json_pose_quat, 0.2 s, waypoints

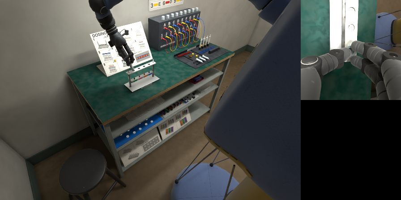R 746 76 990, -28 -24 -93, -96 11 26, 0, tips 0 -11 176, 15 10 178, -15 10 178. Base. Camera 25 554 1474, 54 -49 -68, -67 -74 -1
{"arm": {"position": [0.746, 0.076, 0.990], "rotation": [0.190, 0.668, -0.719, -0.007], "gripper": 0.000, "thumb": [0.000, -0.011, 0.176], "index": [0.015, 0.010, 0.178], "middle": [-0.015, 0.010, 0.178]}, "base": [0.000, 0.000, 0.000]}

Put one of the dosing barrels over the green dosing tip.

{"arm": {"position": [0.744, 0.075, 0.990], "rotation": [0.177, 0.670, -0.721, -0.005], "thumb": [0.000, -0.005, 0.174], "index": [0.015, 0.006, 0.176], "middle": [-0.015, 0.006, 0.177]}, "base": [0.000, -0.001, 0.000]}
